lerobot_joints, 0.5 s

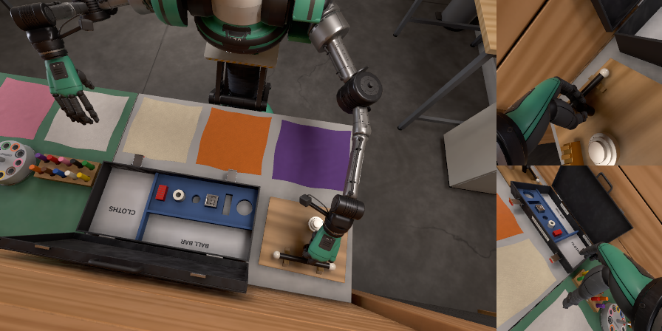R joints 5 72 32 119 88 -87 -2, 423 -370 1060, 0 0 -100, 91 42 0, 96, tips 15 -12 123, 21 106 124, 4 106 125, -13 107 122, -28 104 102. L joints 80 40 -72 49 81 -49 -10, 709 333 860, 0 1 -100, -97 25 0, 14, tips 15 -31 124, 24 -60 125, 6 -60 125, -10 -40 59, -21 -40 53. Torso joints 233. Base. Camera 774 134 1687, -35 -4 -94, -16 99 1
{"right_j1.pos": 4.8, "right_j2.pos": 71.8, "right_j3.pos": 32.5, "right_j4.pos": 118.9, "right_j5.pos": 88.4, "right_j6.pos": -86.8, "right_j7.pos": -2.1, "right_grip.pos": 100, "right_thumb_x.pos": 14.9, "right_thumb_y.pos": -12.0, "right_thumb_z.pos": 123.1, "right_index_x.pos": 21.1, "right_index_y.pos": 105.6, "right_index_z.pos": 124.2, "right_middle_x.pos": 3.9, "right_middle_y.pos": 106.3, "right_middle_z.pos": 125.3, "right_ring_x.pos": -12.6, "right_ring_y.pos": 106.7, "right_ring_z.pos": 121.6, "right_little_x.pos": -28.2, "right_little_y.pos": 104.4, "right_little_z.pos": 102.2, "left_j1.pos": 80.1, "left_j2.pos": 39.7, "left_j3.pos": -71.7, "left_j4.pos": 48.8, "left_j5.pos": 80.5, "left_j6.pos": -49.4, "left_j7.pos": -9.6, "left_grip.pos": 15, "left_thumb_x.pos": 15.0, "left_thumb_y.pos": -30.7, "left_thumb_z.pos": 124.0, "left_index_x.pos": 24.0, "left_index_y.pos": -60.2, "left_index_z.pos": 125.4, "left_middle_x.pos": 5.8, "left_middle_y.pos": -59.9, "left_middle_z.pos": 124.8, "left_ring_x.pos": -9.6, "left_ring_y.pos": -39.8, "left_ring_z.pos": 58.6, "left_little_x.pos": -21.2, "left_little_y.pos": -39.7, "left_little_z.pos": 53.3, "t1.pos": 233.1, "forward.pos": 0.0, "left.pos": 0.0, "turn_left.pos": 0.0}

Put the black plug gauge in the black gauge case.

{"right_j1.pos": 4.8, "right_j2.pos": 71.7, "right_j3.pos": 32.6, "right_j4.pos": 118.9, "right_j5.pos": 88.3, "right_j6.pos": -86.9, "right_j7.pos": -2.1, "right_grip.pos": 100, "right_thumb_x.pos": 14.9, "right_thumb_y.pos": -12.0, "right_thumb_z.pos": 123.1, "right_index_x.pos": 21.1, "right_index_y.pos": 105.6, "right_index_z.pos": 124.3, "right_middle_x.pos": 3.9, "right_middle_y.pos": 106.3, "right_middle_z.pos": 125.3, "right_ring_x.pos": -12.6, "right_ring_y.pos": 106.7, "right_ring_z.pos": 121.6, "right_little_x.pos": -28.2, "right_little_y.pos": 104.3, "right_little_z.pos": 102.2, "left_j1.pos": 82.5, "left_j2.pos": 41.2, "left_j3.pos": -71.0, "left_j4.pos": 51.7, "left_j5.pos": 79.7, "left_j6.pos": -52.8, "left_j7.pos": -7.7, "left_grip.pos": 0, "left_thumb_x.pos": 16.3, "left_thumb_y.pos": -44.2, "left_thumb_z.pos": 120.1, "left_index_x.pos": 22.0, "left_index_y.pos": -52.3, "left_index_z.pos": 123.5, "left_middle_x.pos": 6.4, "left_middle_y.pos": -54.4, "left_middle_z.pos": 122.0, "left_ring_x.pos": -10.6, "left_ring_y.pos": -41.7, "left_ring_z.pos": 56.3, "left_little_x.pos": -21.5, "left_little_y.pos": -41.6, "left_little_z.pos": 51.2, "t1.pos": 233.2, "forward.pos": 0.1, "left.pos": -0.1, "turn_left.pos": 0.0}
